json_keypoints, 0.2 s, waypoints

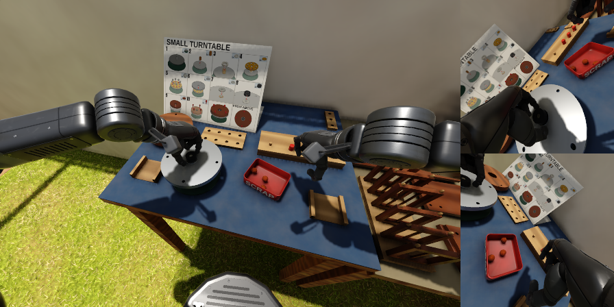R 441 -151 103, 1 0 -100, 96 30 1, 29, tips 16 17 107, 16 77 107, 6 44 74, -10 40 66, -22 39 60. L 456 159 91, -1 0 -100, -86 51 1, 24, tips 15 -19 124, 15 -74 125, 6 -43 73, -10 -41 64, -21 -39 59. Base. Head 6 40. Camera 155 9 465, 65 8 -76, 10 -100 -2
{"right": {"points": [440.1, -151.9, 223.1, 417.5, -158.6, 103.0, 464.2, -144.2, 103.3], "thumb": [15.8, 16.7, 106.6], "index": [16.1, 77.1, 107.5], "middle": [6.3, 44.0, 73.9], "ring": [-10.1, 40.0, 66.0], "little": [-21.5, 38.7, 59.8]}, "left": {"points": [457.1, 158.8, 211.2, 437.0, 170.7, 91.4, 475.2, 148.2, 91.0], "thumb": [15.5, -19.4, 124.2], "index": [15.0, -74.0, 125.1], "middle": [6.3, -43.4, 73.5], "ring": [-9.8, -40.6, 63.7], "little": [-21.3, -39.0, 58.5]}, "base": [0.0, 0.0, 0.000], "head": [0.099, 0.702]}

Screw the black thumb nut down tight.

{"right": {"points": [440.0, -151.9, 223.2, 417.2, -158.6, 103.0, 464.3, -144.0, 103.4], "thumb": [15.5, 15.9, 106.4], "index": [16.1, 77.1, 107.4], "middle": [6.3, 44.0, 74.0], "ring": [-10.1, 40.0, 65.7], "little": [-21.2, 38.8, 59.9]}, "left": {"points": [456.5, 158.1, 211.1, 434.0, 159.3, 91.2, 478.5, 157.8, 91.0], "thumb": [14.8, -19.3, 124.2], "index": [14.9, -73.9, 125.1], "middle": [6.7, -43.5, 73.8], "ring": [-9.8, -40.6, 65.7], "little": [-20.7, -39.0, 59.1]}, "base": [0.0, 0.1, 0.000]}
